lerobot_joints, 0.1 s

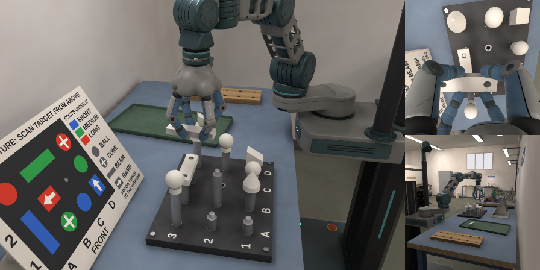R joints -22 -39 33 61 6 86 -73, 445 460 197, 1 0 -100, -62 79 -1, 45, tips 0 -32 157, 32 0 157, 0 32 157, -32 0 157. Torso joints 577. Base. Camera 296 1174 571, 16 -87 -47, -98 -19 0
{"j1.pos": -22.3, "j2.pos": -38.6, "j3.pos": 32.6, "j4.pos": 60.9, "j5.pos": 6.1, "j6.pos": 86.4, "j7.pos": -73.4, "grip.pos": 28, "thumb_x.pos": 0.0, "thumb_y.pos": -31.9, "thumb_z.pos": 157.0, "index_x.pos": 32.4, "index_y.pos": 0.0, "index_z.pos": 156.9, "middle_x.pos": 0.0, "middle_y.pos": 32.1, "middle_z.pos": 156.8, "ring_x.pos": -32.4, "ring_y.pos": 0.0, "ring_z.pos": 157.4, "t1.pos": 576.9, "forward.pos": 0.0, "left.pos": 0.0, "turn_left.pos": 0.0}

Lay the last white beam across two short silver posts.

{"j1.pos": -28.7, "j2.pos": -37.3, "j3.pos": 36.3, "j4.pos": 55.8, "j5.pos": 4.8, "j6.pos": 87.7, "j7.pos": -71.6, "grip.pos": 19, "thumb_x.pos": 0.0, "thumb_y.pos": -19.9, "thumb_z.pos": 152.8, "index_x.pos": 16.0, "index_y.pos": 0.0, "index_z.pos": 150.1, "middle_x.pos": 0.0, "middle_y.pos": 15.1, "middle_z.pos": 150.4, "ring_x.pos": -13.2, "ring_y.pos": 0.0, "ring_z.pos": 150.1, "t1.pos": 576.9, "forward.pos": 0.1, "left.pos": 0.0, "turn_left.pos": 0.0}
